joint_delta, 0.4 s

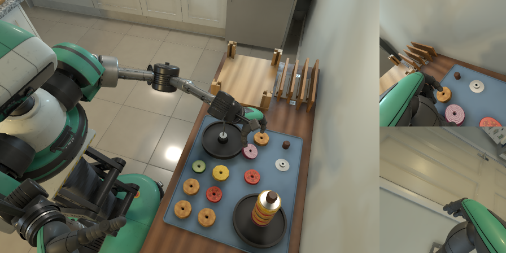R joints 51 -2 -1 139 -20 -88 100, 505 -250 460, 93 32 17, 34 -93 -11, 96, tips 15 -12 123, 21 106 124, 4 106 125, -13 107 122, -28 104 102. L joints 70 33 -45 88 24 -104 90, 643 244 122, 20 -15 -97, -51 -86 2, 45, tips 15 -6 125, 15 -88 126, 6 -44 74, -10 -40 66, -22 -39 59. Torso joints 230. Base. Camera 641 -253 855, -24 53 -82, 94 34 -6

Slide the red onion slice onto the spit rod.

R501500500500500499500500 L530422452384435423628499t500500500i500499500m500500500r500500500l500500500 B500500500
